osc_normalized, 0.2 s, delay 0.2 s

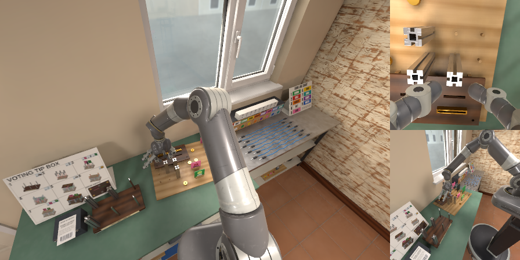R 599 245 172, 0 0 -100, -19 98 0, 33, tips 0 -29 176, 30 124 157, 0 27 178, -30 123 158. Base. Camera 21 144 962, 71 -11 -70, -15 -99 0

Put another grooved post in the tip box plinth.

[0.000, 0.000, 0.000, 0.000, 0.000, 0.000, 0.56, 0.000, 0.000, 0.000, 0.000, 0.000, 0.000, 0.000, 0.000, 0.000, 0.000, 0.000, 0.000, 0.000, 0.000, 0.000]
